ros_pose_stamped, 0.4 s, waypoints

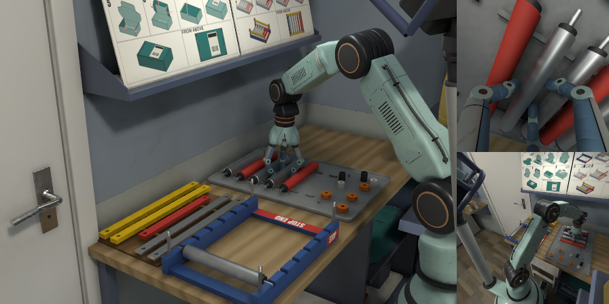R 443 -301 875, 1 -1 -100, 99 -17 1, 47, tips 0 -32 147, 27 15 146, -28 16 146. Base. Camera -49 1118 1527, 40 -84 -37, -90 -43 -1
pose: {position: {x: 0.4432, y: -0.3008, z: 0.8751}, orientation: {x: 0.764, y: 0.645, z: 0.000, w: 0.005}}
gripper: {position: 0.0473}
thumb: {thumb_x: 0.0000, thumb_y: -0.0318, thumb_z: 0.1468}
index: {index_x: 0.0272, index_y: 0.0155, index_z: 0.1465}
middle: {middle_x: -0.0276, middle_y: 0.0160, middle_z: 0.1463}
base: {forward: 0.0000, left: 0.0000, turn_left: 0.000}

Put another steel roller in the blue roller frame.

pose: {position: {x: 0.4431, y: -0.3008, z: 0.8742}, orientation: {x: 0.764, y: 0.645, z: 0.000, w: 0.005}}
gripper: {position: 0.0382}
thumb: {thumb_x: 0.0000, thumb_y: -0.0305, thumb_z: 0.1469}
index: {index_x: 0.0235, index_y: 0.0137, index_z: 0.1466}
middle: {middle_x: -0.0214, middle_y: 0.0126, middle_z: 0.1464}
base: {forward: -0.0002, left: 0.0001, turn_left: 0.000}
